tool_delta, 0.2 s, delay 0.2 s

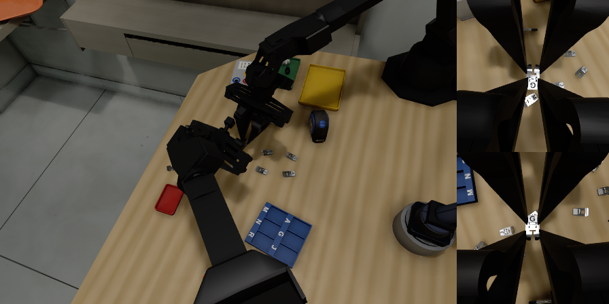R 3 560 397, -25 92 -30, -78 -1 62, 15. L -19 561 372, 43 78 45, 74 -2 -67, 11. Camera 645, -6 84 54, 100 7 0

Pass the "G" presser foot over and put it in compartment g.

R500499500500500500519 L500500500500500500490
